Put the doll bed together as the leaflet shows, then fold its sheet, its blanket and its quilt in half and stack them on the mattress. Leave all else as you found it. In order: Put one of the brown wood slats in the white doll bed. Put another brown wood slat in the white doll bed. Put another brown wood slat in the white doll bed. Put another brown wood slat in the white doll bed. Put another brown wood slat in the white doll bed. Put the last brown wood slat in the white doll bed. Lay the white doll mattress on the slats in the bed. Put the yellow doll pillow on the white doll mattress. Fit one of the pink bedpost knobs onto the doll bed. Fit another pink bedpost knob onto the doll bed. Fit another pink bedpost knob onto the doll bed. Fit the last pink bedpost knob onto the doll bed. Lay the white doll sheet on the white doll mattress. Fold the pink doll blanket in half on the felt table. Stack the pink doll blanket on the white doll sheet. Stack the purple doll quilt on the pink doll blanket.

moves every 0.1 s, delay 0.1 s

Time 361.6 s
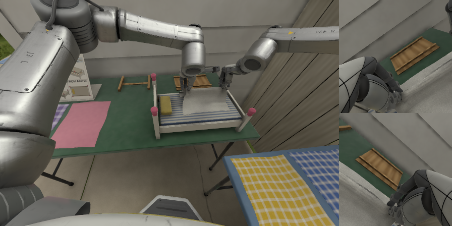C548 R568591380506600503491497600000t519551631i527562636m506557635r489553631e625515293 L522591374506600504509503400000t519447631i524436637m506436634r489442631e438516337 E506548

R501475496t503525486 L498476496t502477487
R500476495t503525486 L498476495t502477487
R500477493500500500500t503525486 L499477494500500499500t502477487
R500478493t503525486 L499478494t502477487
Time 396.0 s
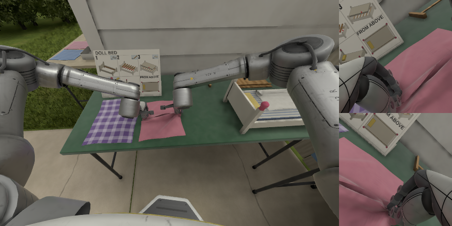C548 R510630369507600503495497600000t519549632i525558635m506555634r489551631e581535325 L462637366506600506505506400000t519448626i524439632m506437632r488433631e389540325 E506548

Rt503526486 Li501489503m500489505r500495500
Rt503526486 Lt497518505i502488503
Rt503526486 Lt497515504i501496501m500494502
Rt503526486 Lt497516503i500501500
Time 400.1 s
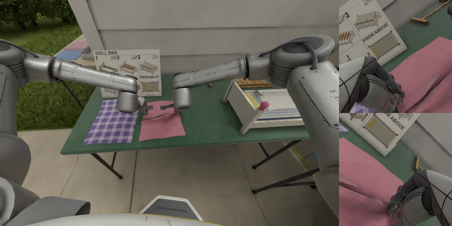C548 R510630369507600503495497600000t518549632i525558635m506555634r489551631e581535326 L463629366506600506505506400000t519451632i527445636m506453632r488445631e387534324 E506548

Rt503526486 Lt499503500i497501500m500494503
Rt503526486 Lt499505501i499501500m500494503
Rt503526486
Rt503526486
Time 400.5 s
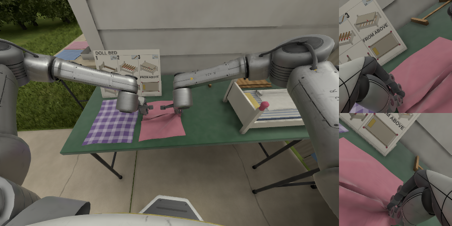C548 R510630369507600503495497600000t518549632i525558635m506555634r489551631e581535325 L463629366506600506505506400000t518452632i526444636m506451632r488445631e387534323 E506548

Rt503526486
Rt503526486 Lm500495502
Rt503526486 Lt500502500
Rt503526486
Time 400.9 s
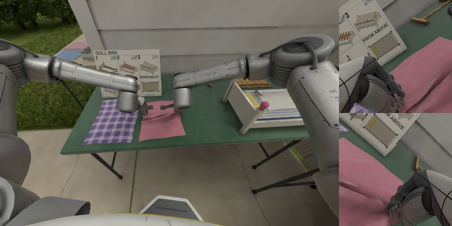C548 R510630369507600503495497600000t518549632i525558635m506555634r489551631e581535325 L463629366506600506505506400000t518456633i526445636m506447635r488445631e388534324 E506548

Rt503526486 Lt501495498i499504498m500502499
Rt503526486 Lt499507501i500492502m500492500r500493500
Rt503526486 Lt499507502i500492502m500492500r501493500
Rt503526486 Li499492502m500493500r501492500
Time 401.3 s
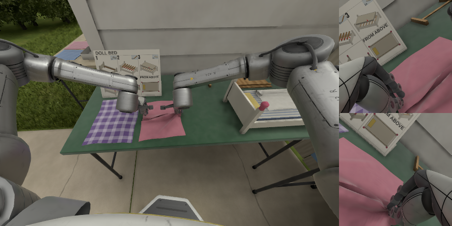C548 R510630369507600503495497600000t518549632i525558635m506555634r489551631e581535325 L463629366506600506505506400001t517459633i526441637m506442634r489441631e388534324 E506548

Rt503526486 Lt500502501i498492501m500490502r501487503
Rt503526486 Li498492501m500490502r500486503
Rt503526486 Lt500499500i498493501m500489502r500487503
Rt503526486 Li499493500m500490501r500488501
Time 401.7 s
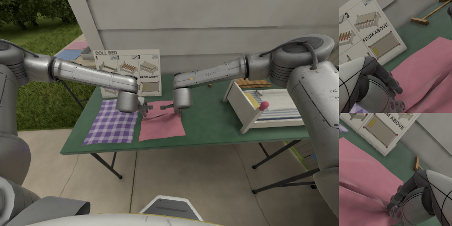C548 R510630369507600503495497600000t518549632i525558635m506555634r489551631e581535325 L463629366506600506505506400015t516463634i524432638m506431636r490428634e388534324 E506548

Rt503526486 Lt500499500i499493500m500489501r500489500
Rt503526486 Li500493500m500489501r500490499
Rt503526486 Li500490500m500489500r500490499
Rt503526486 Li501490500m500489500r500489499
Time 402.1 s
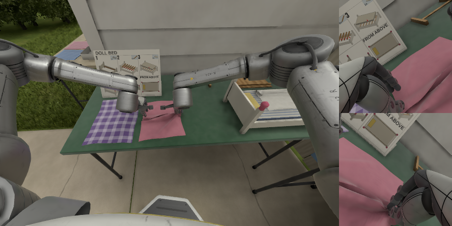C548 R510630369507600503495497600000t518549632i525558635m506555634r489551631e581535325 L463629366506600506505506400027t516462634i523422639m506416638r489412634e388534324 E506548

Rt503526486 Li501490500m500490499r499489498
Rt503526486 Li501489499m501489499r499489498
Rt503526486 L501499498i501488498m501488498r499491498
Rt503526486 L501500496499500500500i501488498m500490498r500494499
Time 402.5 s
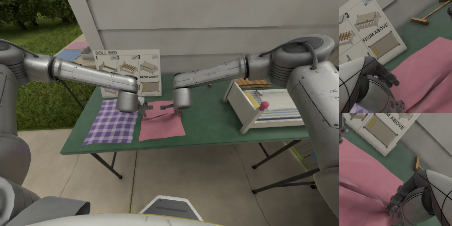C548 R510630369507600503495497600000t518549632i525558635m506555634r489551631e581535325 L463629366506600506505506400041t516462634i524408638m506402637r489397632e388534323 E506548

Rt503526486 L502500493497500500500i501488498
Rt503526486 L502500489495500500500
Rt503526486 L502500487493500500500i500496499
Rt503526486 L502500486492500500500
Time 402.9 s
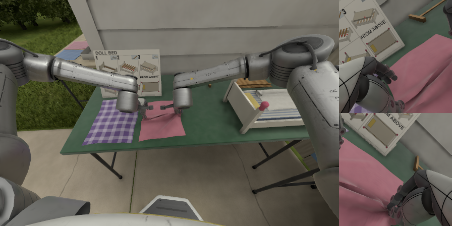C548 R510630369507600503495497600000t518549632i525558635m506555634r489551631e581535325 L463629363506600502505502400052t516462634i525395636m506394635r489393632e387534323 E506548

Rt503526486 L502501486493500501500
Rt503526486 L502502487494500501500
Rt503526486 L502503490495500500500
Rt503526486 L502505493
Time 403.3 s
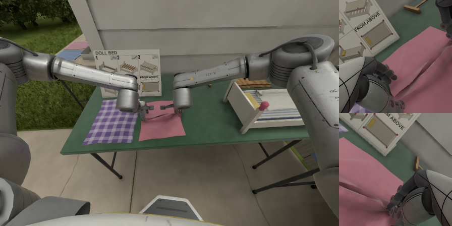C548 R510630369507600503495497600000t518549632i525558635m506555634r489551631e581535326 L464630357506599491506490401052t516462634i525394635m506394635r489393632e388533324 E506548

Rt503526486 L501506495499500500500
Rt503526486 L501506496
Rt503526486 L501506497
Rt503526486 L501505498
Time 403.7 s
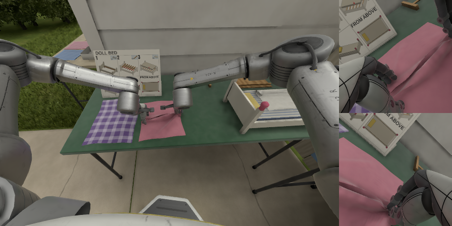C548 R510630369507600503495497600000t518549632i525558635m506555634r489551631e581535325 L464633355506599489506488401052t516462634i525394635m506394635r489393632e388535324 E506548

Rt503526486 L501504499
Rt503526486 L501502499
Rt503526486 L501501499
Rt503526486 L500501500
Rt503526486 L500501502
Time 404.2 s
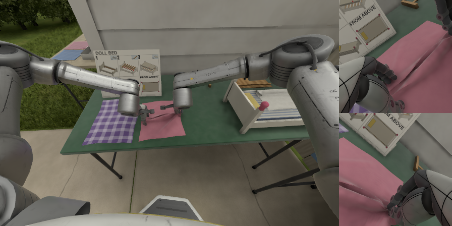C548 R510630369507600503495497600000t518549632i525558635m506555634r489551631e581535326 L464635355506599489506489401052t516462634i525394635m506394635r489393632e389536325 E506548

Rt503526486 L500500505
Rt503526486 L500500507
Rt503526486 L500500510
Rt503526486 L499500512
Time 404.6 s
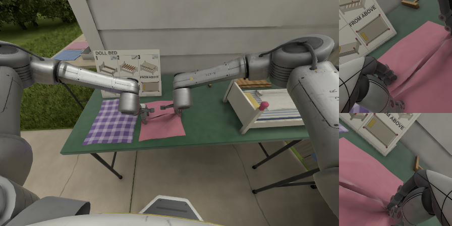C548 R510630369507600503495497600000t518549632i525558635m506555634r489551631e581535326 L464635357506599489506489401050t516462634i525394635m506398635r489393632e389536325 E506548

Rt503526486 L499500512e503497502
Rt503526486 L499500512
Rt503526486 L499500511
Rt503526486 L499500509
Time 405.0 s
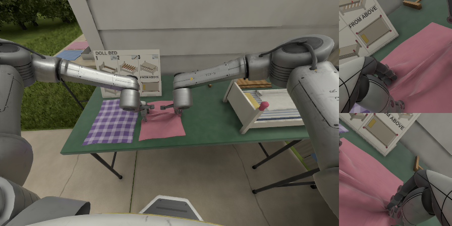C548 R510630369507600503495497600000t518549632i525558635m506555634r489551631e581535326 L463635363506599489506489401050t516462634i525394635m506398635r489393632e390536325 E506548

Rt503526486 L499500506
Rt503526486 L500500503
Rt503526486 L500500501501500500500
Rt503526486 L500501499503500500500
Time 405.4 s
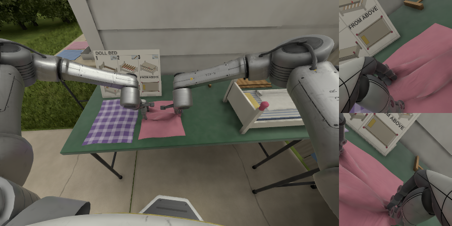C548 R510630369507600503495497600000t518549632i525558635m506555634r489551631e581535326 L463635366506599489505489401050t516462634i525394635m506398635r489393632e390536326 E506548

Rt503526486 L500503498505500501500
Rt503526486 L501504497505500501500
Rt503526486 L501504498505500501500
Rt503526486 L500504498505500501500
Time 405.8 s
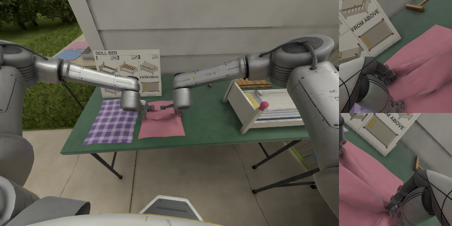C548 R510630369507600503495497600000t518549632i525558635m506555634r489551631e581535326 L463636366505600494505494400050t516462634i525394635m506398635r489393632e390537326 E506548

Rt503526486 L500503498504500500500
Rt503526486 L500503498503500500500
Rt503526486
Rt503526486
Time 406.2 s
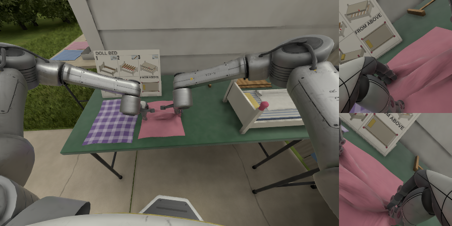C548 R510630369507600503495497600000t518549632i525558635m506555634r489551631e581535326 L463636366505600502505501400052t517462634i525394635m506394635r489393632e390538326 E506548

Rt503526486
Rt503526486
Rt503526486 Li500506500m500507500r500507500
Rt503526486 Li500512501m500515500r500515501
Rt503526486 Li500512501m500515500r500514500
Rt503526486 Li500510500m500510500r500510499
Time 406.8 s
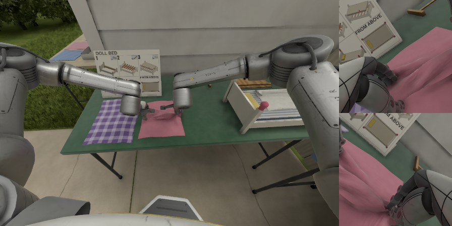C548 R510630369507600503495497600000t518549632i525558635m506555634r489551631e581535326 L463636366505600502505502400045t517462634i525401636m506402635r489401632e390538326 E506548

Rt503526486 Li500507499
Rt503526486
Rt503526486
Rt503526486
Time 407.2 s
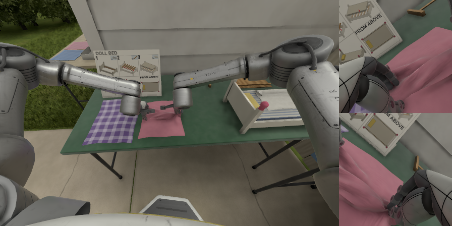C548 R510630369507600503495497600000t518549632i525558635m506555634r489551631e581535326 L463636366505600502505502400034t517461634i525412635m506411635r489411631e390538326 E506548

Rt503526486
Rt503526486
Rt503526486
Rt503526486
Rt503526486
Rt503526486 Li500508500m500507500r500508500
Rt503526486 Li501510501m501510501r500511501
Rt503526486 Li501510501m501510501r500511501
Rt503526486 Li500511500m500511500r500511500
Rt503526486
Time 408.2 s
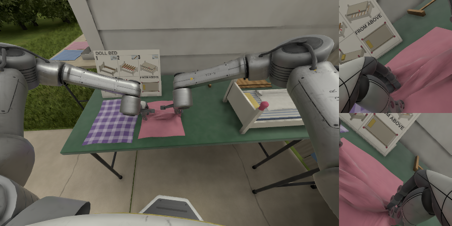C548 R510630369507600503495497600000t518549632i525558635m506555634r489551631e581535326 L463636366505600502505502400026t517461634i526420636m507419636r489420632e390538326 E506548

Rt503526486 Lm500506499
Rt503526486
Rt503526486 Lm500501500
Rt503526486
Rt503526486
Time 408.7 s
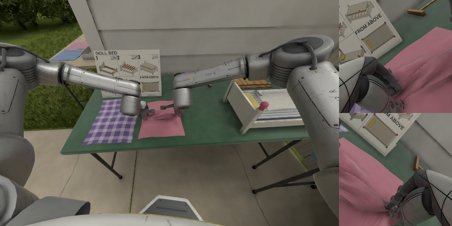C548 R510630369507600503495497600000t518549632i525558635m506555634r489551631e581535326 L463636366505600502505502400016t517461634i525429636m507429635r489429631e390538326 E506548

Rt503526486
Rt503526486
Rt503526486
Rt503526486 Li500507500m500507500r500507500
Rt503526486 Li499512497m500513496
Rt503526486 Li499513497m500513496
Rt503526486 Li498512496m499512495r500501500
Rt503526486
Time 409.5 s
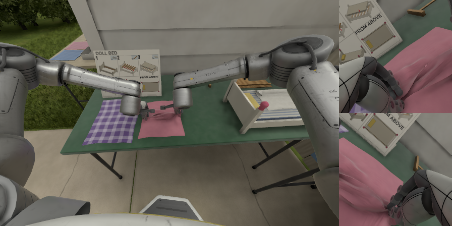C548 R510630369507600503495497600000t518549632i525558635m506555634r489551631e581535326 L463636366505600502505502400006t517461634i525439634m507439633r489435631e390538326 E506548

Rt503526486
Rt503526486
Rt503526486
Rt503526486
Rt503526486
Rt503526486
Rt503526486
Rt503526486
Rt503526486
Rt503526486 L500501499
Rt503526486 L500499499
Rt503526486 L501496499
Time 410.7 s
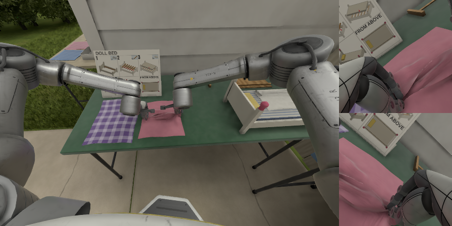C548 R510630369507600503495497600000t518549632i525558635m506555634r489551631e581535326 L463636366505600502505502400000t517461634i523448631m506448630r489435631e390538326 E506548

Rt503526486 L501493499
Rt503526486 L500490499
Rt503526486 L500489499i500501500
Rt503526486 L501489499
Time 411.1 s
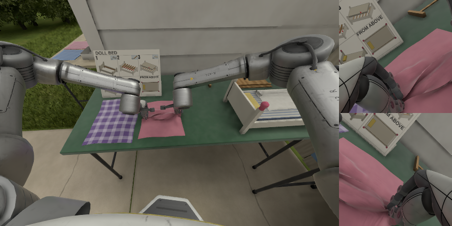C548 R510630369507600503495497600000t518549632i525558635m506555634r489551631e581535325 L463634365505600502506502400000t516462634i523448631m506448630r489435631e389537325 E506548

Rt503526486 L501490499
Rt503526486 L501492499
Rt503526486 L501494499
Rt503526486
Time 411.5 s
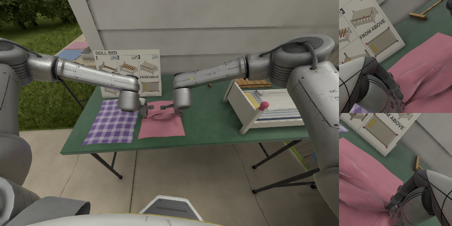C548 R510630369507600503495497600000t518549632i525558635m506555634r489551631e581535325 L463631365505600502505502400000t516462634i523448631m506448630r489435631e389534324 E506548

Rt503526486
Rt503526486
Rt503526486
Rt503526486 Lt500501500i502488504m501488506
Rt503526486 L500499503499500500500t499504500i502484504m501485506r500497500
Rt503526486 L500499509497500500500t499507500i501484503m501484504r500493500
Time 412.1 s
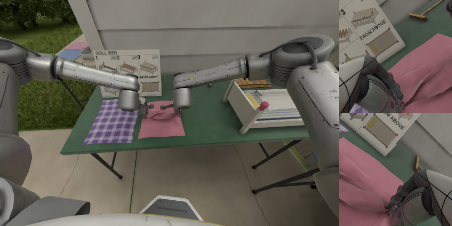C548 R510630369507600503495497600000t518549632i525558635m506555634r489551631e581535325 L463630365505600502505502400001t516462634i524445633m506445631r489435631e389534324 E506548

Rt503526486 L500500514495500500500t498510500i500488501m500488501r500490500
Rt503526486 L499500518494500499500t498511500i500489500m500489500r500489500
Rt503526486 L499500520494500499500t498511500i500489500m500489500r500490500
Rt503526486 L499500520494500499500t498511500i500489500m500489500r500490500
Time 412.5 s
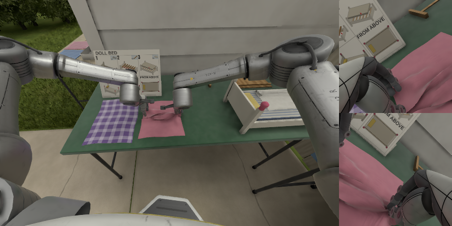C548 R510630369507600503495497600000t518549632i525558635m506555634r489551631e581535325 L462630371505600495506495400031t515473634i525426636m507426636r489425631e390533325 E506548

Rt503526486 L500501517495500499500t498511500i500489500m500489500r500490500
Rt503526486 L500503514497500499500m500493500
Rt503526486 L500505511499500500500r500496500
Rt503526486 L501506508e508503505
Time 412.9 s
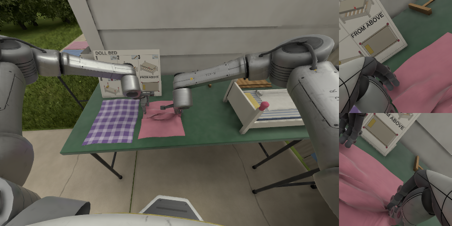C548 R510630369507600503495497600000t518549632i525558635m506555634r489551631e581535325 L462631379506599487505487401057t513486634i525413636m507412636r489412631e392534326 E506548

Rt503526486 L501506505e508503505
Rt503526486 L502505503e504505503
Rt503526486 L501504501500500500500
Rt503526486 L501503500
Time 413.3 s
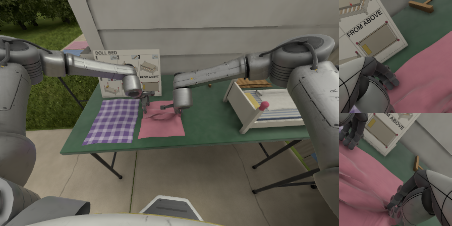C548 R510629369507600503495497600000t518549632i525558635m506555634r489551631e581535325 L462634382506599487505486401059t512487634i525412635m507412636r489411631e394536328 E506548

Rt503526486 L501502500
Rt503526486
Rt503526486 L501501500
Rt503526486 L501501502
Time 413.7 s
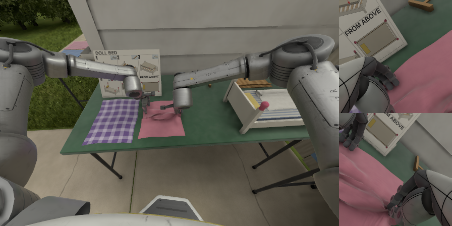C548 R510629369507600503495497600000t519549632i525558635m506555634r489551631e581535325 L462635383506599487505486401059t512487634i525412635m507412635r489411631e394536328 E506548

Rt503526486 L501500505
Rt503526486 L502500508
Rt503526486 L503500510m500496501
Rt503526486 L503500511
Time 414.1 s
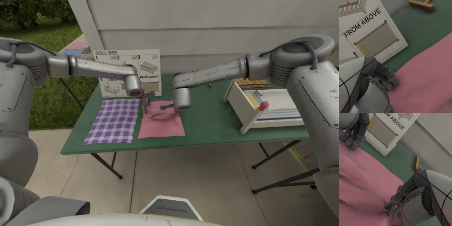C548 R510629369507600503495497600000t519549632i525558635m506555634r489551631e581535326 L462635385506599487506486401057t512487634i525413635m507414635r489411631e395537329 E506548

Rt503526486 L502500511m500495501
Rt503526486 L502500509i500498500m500494501
Rt503526486 L502500507
Rt503526486 L501499504m500493501
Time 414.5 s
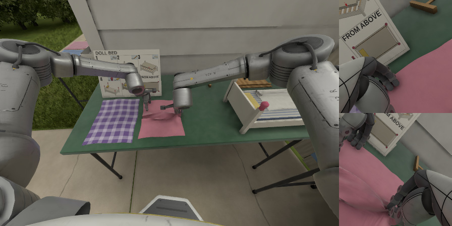C548 R510630369507600503495497600000t519549632i525558635m506555634r489551631e581535326 L463635390506599487505486401058t512487634i525413635m506414635r489411631e397538330 E506548

Rt503526486 L501497501i500498500
Rt503526486 L500494499i500499500m500494501
Rt503526486 L500491495501500500500i500501500
Rt503526486 L500489490502500500500m500502500
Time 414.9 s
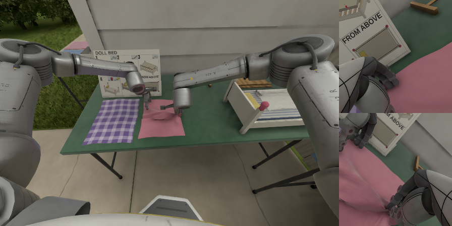C548 R510630369507600503495497600000t519549632i525558635m506555634r489551631e581535325 L463635391506599487505486401062t512487634i525411635m506409636r489411631e398538330 E506548

Rt503526486 L499487483503500500500m500504499
Rt503526486 L498487476504500500500
Rt503526486 L498488470504500501500
Rt503526486 L499491466505500501500m500501500
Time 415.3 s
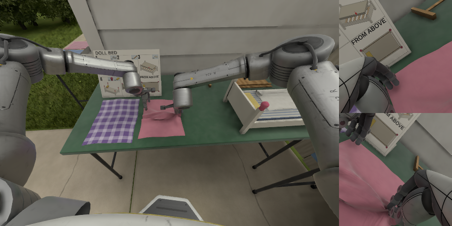C548 R510629369507600503495497600000t519549632i525558635m506555634r489551631e581535325 L463630384506599492505491401060t512487634i525412635m506411635r489411631e393534327 E506548

Rt503526486 L500493465506500500500
Rt503526486 L501496465506500500500
Rt503526486 L502498465506500501500
Rt503526486 L503499467505500501500
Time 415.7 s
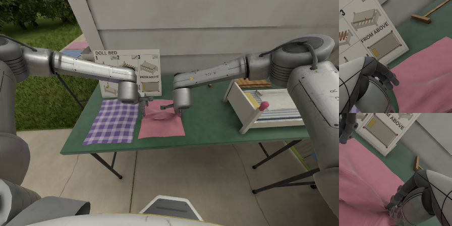C548 R510629369507600503495497600000t518549632i525558635m506555634r489551631e581535326 L462627370506600501506500400060t512487634i525412635m506412635r489411631e388531324 E506548

Rt503526486 L502500479503500500500
Rt503526486
Rt503526486
Rt503526486
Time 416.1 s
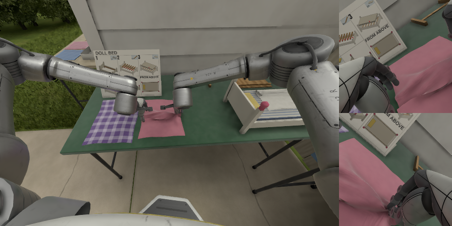C548 R510629369507600503495497600000t518549632i525558635m506555634r489551631e581535326 L463627362506600506506506400060t512487634i525412635m506412635r489411631e387533323 E506548

Rt503526486
Rt503526486 L502500495e503500502
Rt503526486 L503502484503500501500e505503504
Rt503526486 L503504476505500501500e503508504
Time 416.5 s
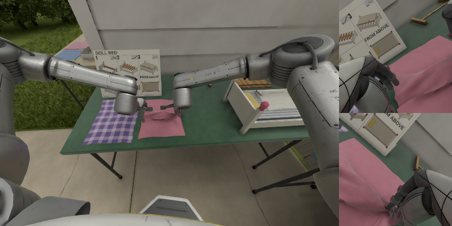C548 R510630369507600503495497600000t518549632i525558635m506555634r489551631e581535325 L463627361506600506506506400060t512487634i525412635m506412635r489411631e387532323 E506548

Rt503526486 L504507476505500500500e504512505
Rt503526486 L504510480504500500500
Rt503526486 L504511485
Rt503526486 L503510489502500501500
